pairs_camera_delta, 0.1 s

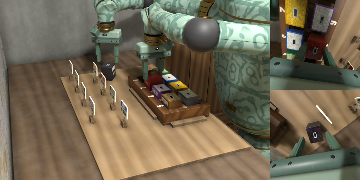R -110 -125 1334, 1 91 42, -98 -7 19, 62. L 63 -51 1169, 0 91 43, -94 15 -31, 45. Base. Camera 541, -1 -91 -42

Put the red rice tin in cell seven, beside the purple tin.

R: position x=+0 y=+0 z=+0 | L: position x=+0 y=+13 z=+6 grip=-10 | base forward=+0 left=+0 turn_left=+0.0
